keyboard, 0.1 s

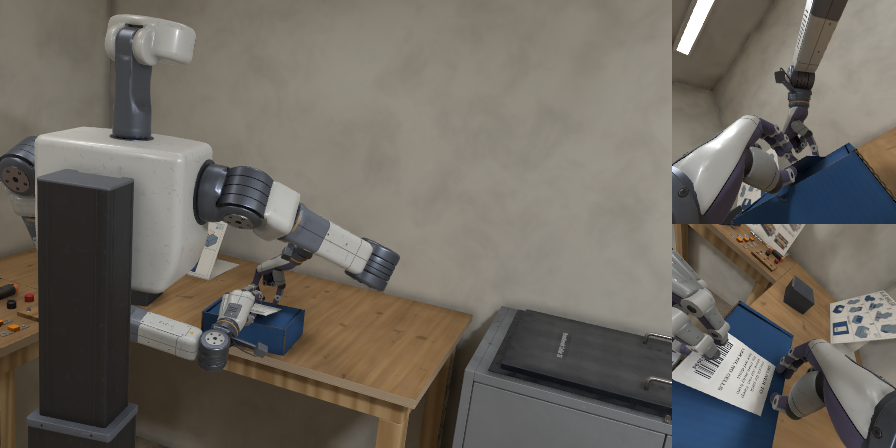R -113 691 1752, 0 100 0, -92 -1 40, 29, tips 15 24 124, 24 70 125, 6 68 125, -10 40 66, -21 39 60. L -138 672 1635, 22 37 90, -9 93 -36, 22, tips 15 -28 124, 24 -66 125, 6 -65 125, -10 -40 66, -21 -39 59. Base. Camera 1630, 3 26 97, 99 -10 0

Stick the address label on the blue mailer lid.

R> x17 thumb 0 4 -2 index 0 -2 -1 middle 0 -2 -1 ring 0 0 -1 little 0 0 -1 L> x1
